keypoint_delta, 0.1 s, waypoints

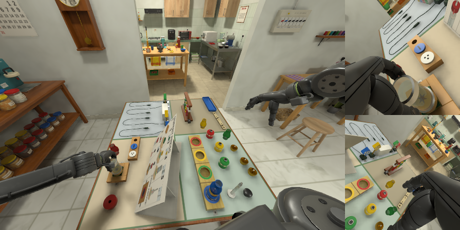R 326 280 334, 0 100 0, -35 0 94, 81, tips 13 -10 103, 18 89 104, 3 90 105, -11 90 102, -24 88 86. L -307 566 289, 3 100 -2, 17 -2 -99, 54, tips 12 -5 105, 20 -71 105, 5 -71 105, -8 -34 50, -18 -33 44. Base. Camera 685, 0 64 76, 100 0 0

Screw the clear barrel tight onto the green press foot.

R500501501501499500501499500 L500499498532500517467498499t500501500i500497500m500496500r499501502l500500502 B500500500
